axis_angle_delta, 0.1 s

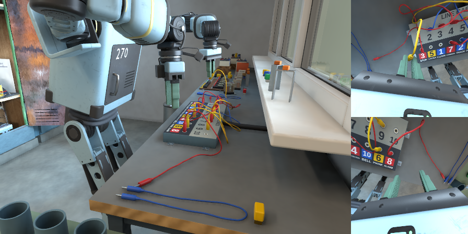R 364 -260 155, 6 -6 -100, 53 -84 9, 52. L 414 236 173, 7 2 -100, -49 -87 -5, 11. Base. Camera 559 -946 347, -25 92 -32, 96 26 2

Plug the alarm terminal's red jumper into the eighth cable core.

right position: -0.1 -4.1 -0.5; rotation: -0.58 0.72 0.37 9.4
left position: 0.7 -3.2 0.5; rotation: -0.50 -0.86 0.11 9.2; gripper: 0.0
